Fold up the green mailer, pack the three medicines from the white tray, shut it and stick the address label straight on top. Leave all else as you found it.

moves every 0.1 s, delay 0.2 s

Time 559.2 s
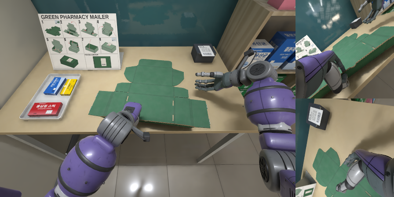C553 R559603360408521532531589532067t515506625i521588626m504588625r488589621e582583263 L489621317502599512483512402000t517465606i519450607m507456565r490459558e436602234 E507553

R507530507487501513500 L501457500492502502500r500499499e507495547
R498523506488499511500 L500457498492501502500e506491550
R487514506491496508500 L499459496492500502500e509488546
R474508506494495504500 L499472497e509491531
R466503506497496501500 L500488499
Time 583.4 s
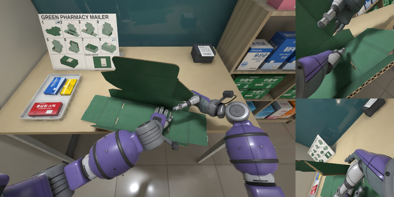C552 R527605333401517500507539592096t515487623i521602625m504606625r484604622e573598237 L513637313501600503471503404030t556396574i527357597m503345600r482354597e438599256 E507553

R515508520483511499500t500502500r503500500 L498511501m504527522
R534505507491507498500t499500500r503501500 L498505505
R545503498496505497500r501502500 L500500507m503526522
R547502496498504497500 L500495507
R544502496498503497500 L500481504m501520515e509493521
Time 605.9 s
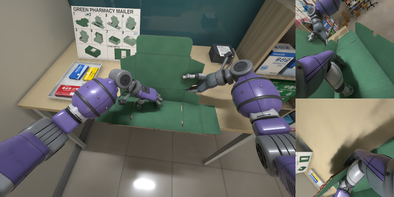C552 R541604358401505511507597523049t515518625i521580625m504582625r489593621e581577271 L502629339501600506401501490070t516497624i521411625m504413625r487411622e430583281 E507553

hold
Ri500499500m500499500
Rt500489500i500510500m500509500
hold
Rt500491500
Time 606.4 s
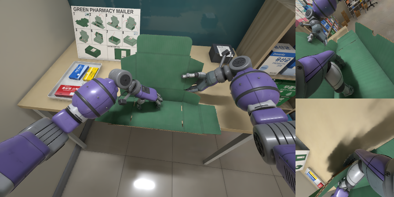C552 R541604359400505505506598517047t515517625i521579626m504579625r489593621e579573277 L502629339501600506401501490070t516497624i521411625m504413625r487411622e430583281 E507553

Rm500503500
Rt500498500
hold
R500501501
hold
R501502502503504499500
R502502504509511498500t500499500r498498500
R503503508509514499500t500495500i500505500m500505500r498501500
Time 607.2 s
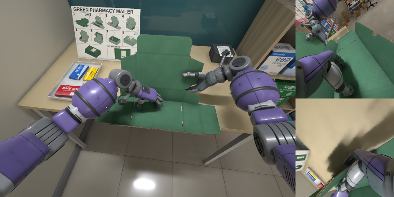C552 R541604359400505505506598517068t515506625i521588626m504589625r489593621e579573277 L502629339501600506401501490070t516497624i521411625m504413625r487411622e430583281 E507553

R504506514502513500500t500497500i500502500m500501500r499498500
R512506513497510501500t500495500i500504500m500504500r500503500
R525504506497506500500
R536502498499502498500
R539501496500501498500
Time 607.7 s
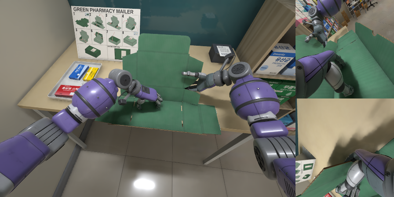C552 R543606363403506525511597523075t515502625i521592626m504591625r487592621e580579270 L502629339501600506401501490070t516497624i521411625m504413625r487411622e430583281 E507553

R537501496500501498500
R538500497500501498500
R538500497500501498500
R537501496500501498500
R528501498
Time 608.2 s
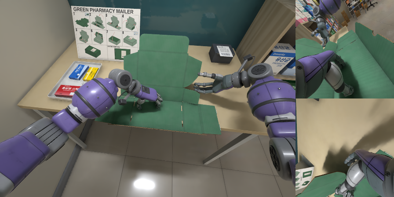C552 R563606362404509528515596522079t515499625i521594626m504594625r488595621e587575269 L502629339501600506401501490070t516497624i521411625m504413625r487411622e430583281 E507553

R513501500
hold
hold
hold
hold
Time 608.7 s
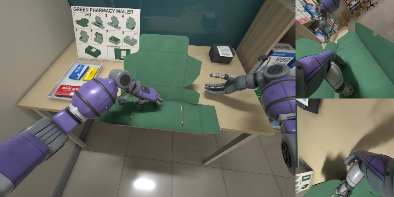C552 R574606360405510529517596522079t515499625i521594626m504594625r488595621e591572269 L502629339501600506401501490070t516497624i521411625m504413625r487411622e430583281 E507553

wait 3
R502503499507491494500t500496500i500505500m500505500r500504500
R503504496515481489500t500493500i500508500m500507500r500507500
R504504495519475486500i500506500m500506500
R503504495518476487500
R503504494519475486500
R503503493519475486500
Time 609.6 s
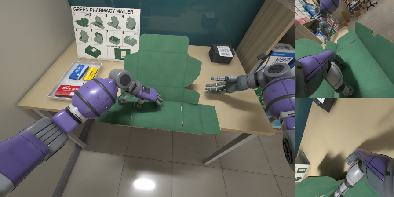C552 R575608358402519510522588542093t515493624i521601626m504600625r488601621e591569271 L502629339501600506401501490070t516497624i521411625m504413625r487411622e430583281 E507553

R503502494518476486500
R502503494518476487500
R501503494519476487500
R501503493519476487500
R501504492519475486500
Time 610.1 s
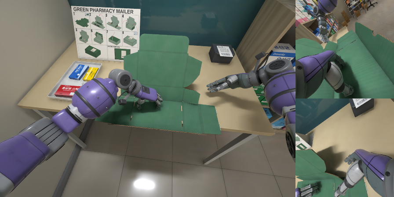C552 R576610352413544479514563577094t515492624i521601626m504601625r488602621e592566273 L502629339501600506401501490070t516497624i521411625m504413625r487411622e430583281 E507553

R501504492518475486500
R501503492518476487500
R501503491518476487500
R501503490518476487500e511504485
R500503490518476487500
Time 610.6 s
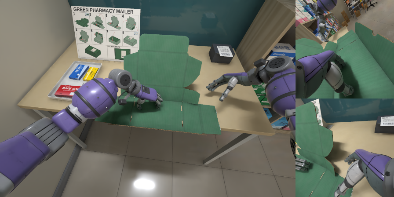C552 R578612348437570466490536593094t515492624i521601626m504601625r488602621e594568270 L502629339501600506401501490070t516497624i521411625m504413625r487411622e430583281 E507553

R500504490518476487500
R500505490519475487500
R501504490519476487500
R501504489518476487500
R502505489518476486500
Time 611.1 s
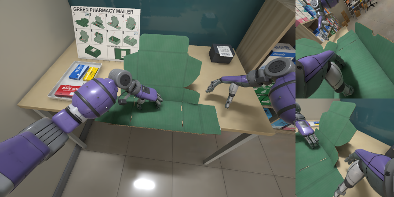C552 R580614341474593476451509587094t515492624i521601626m504601625r488602621e599571261 L502629339501600506401501490070t516497624i521411625m504413625r487411622e430583281 E507553

R501505489517477487500
R500503494511485492500
R500502499
hold
hold
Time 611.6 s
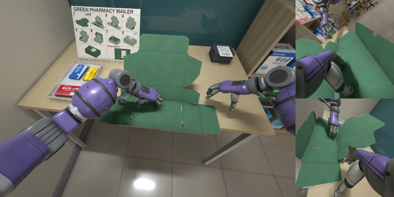C552 R581616337500600500422500563094t515492624i521601626m504601625r488602621e604573251 L502629339501600506401501490070t516497624i521411625m504413625r487411622e430583281 E507553

R500509511498500499500
R499516522498500498500
R497520527498500498500
R496520526498500497500
R490516517497500498500
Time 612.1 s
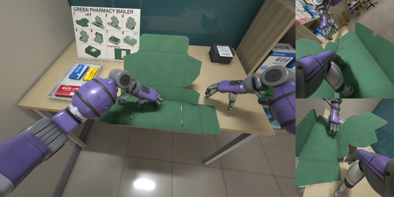C552 R581619340501600499422502562094t515492624i521601626m504601625r488602621e601573256 L502629339501600506401501490070t516497624i521411625m504413625r487411622e430583281 E507553

R483510509498500500500
R479507503498500501500
R480506501499500502500
R486499491499499501500
R493493481500497500500
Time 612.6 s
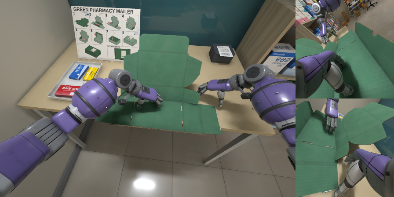C552 R575625347503600495422505562094t515492624i521601626m504601625r488602621e593574264 L502629339501600506401501490070t516497624i521411625m504413625r487411622e430583281 E507553

R493490475502495501500
R488491476504493502500
R481493480506491502500
R477496485507490502500i500500499
R474499488508490501500
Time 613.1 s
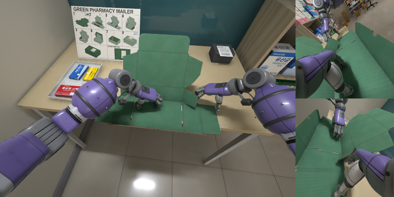C552 R569622338501600498418502557094t515492624i521601626m504601625r488602621e598576256 L502629339501600506401501490070t516497624i521411625m504413625r487411622e430583281 E507553

R473501490508492500500i501500499
R472504489507494499500
R473506488506496498500i500500501
R474508492506498497500
R474508498506499497500m501501500
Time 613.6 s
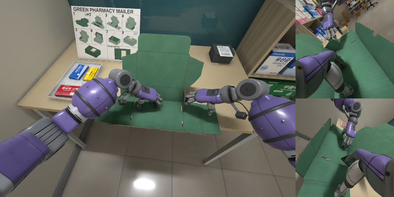C552 R555621331500599512410495544093t515492624i521600625m504600625r488602621e598580248 L502629339501600506401501490070t516497624i521411625m504413625r487411622e430583281 E507553

R477509509504499498500
R479510517502499499500
R483512523501500500500
R487513523
R493510516r500501500
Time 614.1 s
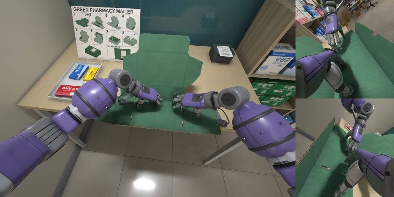C552 R544625331504598520409495541094t515492624i521601626m504601625r488601621e593585248 L502629339501600506401501490070t516497624i521411625m504413625r487411622e430583281 E507553

hold
R500501502
Rr500502500
hold
hold
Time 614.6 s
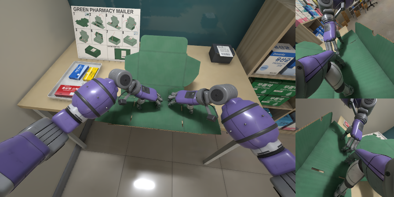C552 R539628338504598521409494541094t515492624i521601626m505601625r488601621e588586253 L502629339501600506401501490070t516497624i521411625m504413625r487411622e430583281 E507553

Rr499501501
R501499500
R505488492r499500500
R509476484
R509468481498501501500
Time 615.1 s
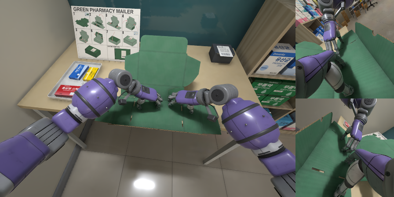C552 R540628337504598521409494542094t515492624i521601626m505601625r487603622e588586252 L502629339501600506401501490070t516497624i521411625m504413625r487411622e430583281 E507553

R507466481496502502500
R506464481495502502500
R509468481494502501500r501500500
R530477478491505499500
R552490475488508497500
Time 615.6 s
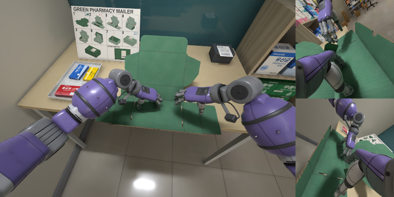C552 R544610326502599517410494544094t515492624i521601626m505601625r487602622e597581247 L502629339501600506401501490070t516497624i521411625m504413625r487411622e430583281 E507553

R566496473486510496500
R563497474487509496500
R542498484491506498500
R516500494
hold
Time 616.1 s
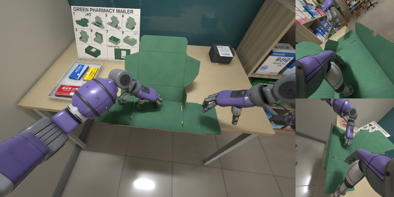C552 R571605312508600497418509556094t515492624i521601626m505601625r488602622e611569237 L502629339501600506401501490070t516497624i521411625m504413625r487411622e430583281 E507553

R499501502499500499500
hold
hold
R505512490500504500500
R510522477500508500500
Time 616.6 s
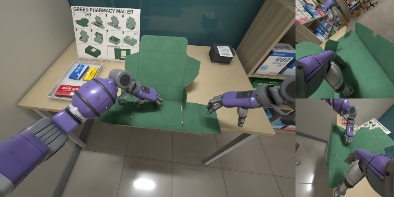C552 R572605311509599494418510556094t515492624i521601626m505601625r488602622e613567235 L502629339501600506401501490070t516497624i521411625m504413625r487411622e430583281 E507553

R513527469500509500500
R511526469500509500500
R505524467499511500500e504489460
R497520465499513500500e500491460
R491516464500514500500e496494460
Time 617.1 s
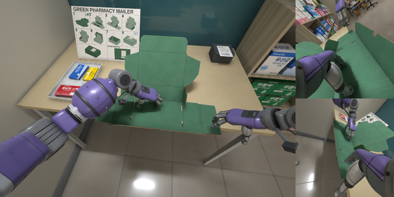C552 R577615298508599494427510567094t515492624i521601626m505601625r488602622e617563220 L502629339501600506401501490070t516497624i521411625m504413625r487411622e430583281 E507553

R486514465500515500500e490502460
R478512469499517500500e481515464
R471509477499519500500e472527471
R464507491499519500500
R462507505500517500500
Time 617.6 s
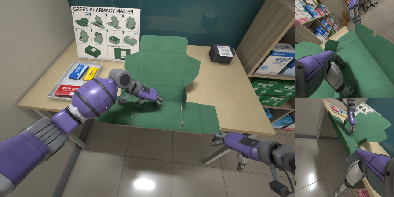C552 R570622281505600492448510585094t515492624i521601626m505601625r488602622e613563200 L502629339501600506401501490070t516497624i521411625m504413625r487411622e430583281 E507553

R470508522502512500500
R481509534504506501500
R496507535507500503500m499500500
R506502533509496504500
R509497530507491503500
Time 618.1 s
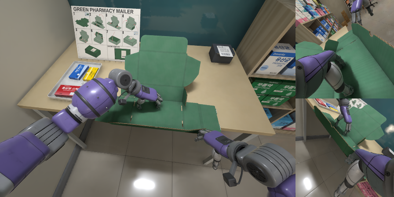C552 R555626288502600494467506594093t515492624i521601626m504601626r488602622e597583201 L502629339501600506401501490070t516497624i521411625m504413625r487411622e430583281 E507553

R505493530504486502500
R497492529502483501500
R489493527501482500500
R482496523500480500500m500502499
R479498519500478500500
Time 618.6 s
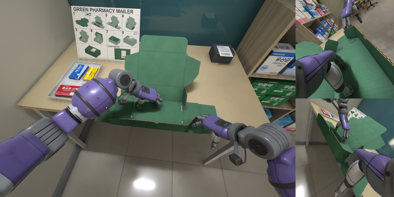C552 R556623303498600503448496585093t515492624i521601626m504600626r488602622e602581213 L502629339501600506401501490070t516497624i521411625m504413625r487411622e430583281 E507553

R478500513499477500500i500502499m501500500
R478502509500477501500i501503499
R480504505500477501500
R481505503500476500500i501503499e491504522
R484506501500476500500
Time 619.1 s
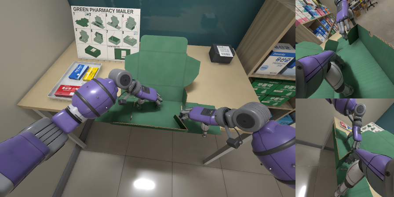C552 R546623309498600503421496562093t515492624i520599626m504601625r488602622e602581231 L502629339501600506401501490070t516497624i521411625m504413625r487411622e430583281 E507553

R488507499499479500500i501502499
R493505499499486500500
hold
hold
hold
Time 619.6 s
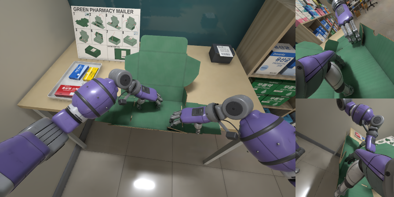C552 R539625309497600501404496528094t515492624i521602625m505601625r488602622e599582240 L502629339501600506401501490070t516497624i521411625m504413625r487411622e430583281 E507553

Ri500500501
hold
hold
Ri500499500
Ri500499500
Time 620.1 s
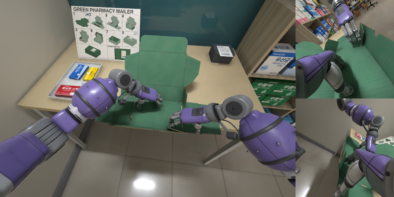C552 R539625309497600501404496528095t515492624i521603625m505601625r488602622e599582241 L502629339501600506401501490070t516497624i521411625m504413625r487411622e430583281 E507553

R501499502500501500500
R505489504500504500500
R510478507500508500500i501504498
R511470510500508500500i501506498
R509469512500506500500
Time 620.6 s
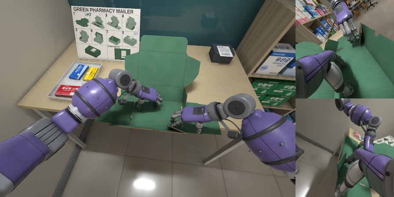C552 R540622310497600501405496532092t515492624i521597627m505601625r488602622e600582240 L502629339501600506401501490070t516497624i521411625m504413625r487411622e430583281 E507553

R507469514500504500500i500504499
R506472512499503500500i500503499
R504481508499502500500
hold
R500500502
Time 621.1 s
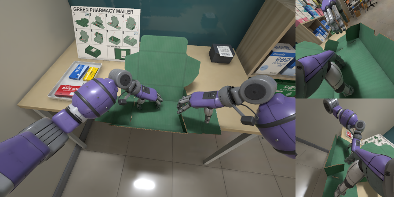C552 R544606315497600502409496541094t515492624i521601626m505601625r488602622e603577244 L502629339501600506401501490070t516497624i521411625m504413625r487411622e430583281 E507553

hold
hold
hold
hold
hold
